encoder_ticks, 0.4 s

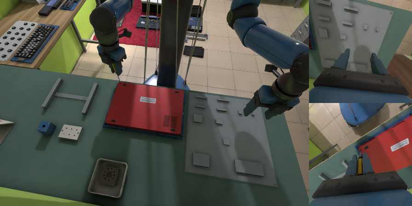R joints -1 -14 119 0 -105 22, 344 -210 110, 0 0 -100, 36 93 0, 18. L joints 17 9 98 0 -108 -17, 473 337 136, 0 1 -100, 0 100 1, 63. Torso joints 788. Base. Camera 789 14 633, -51 -7 -86, -16 99 2
2035,1886,3403,2050,855,2300,18,2241,2156,3169,2045,823,1853,63,788,0,0,2048

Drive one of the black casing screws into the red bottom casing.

2033,1888,3406,2050,849,1720,0,2241,2156,3168,2045,823,1853,63,788,0,0,2048
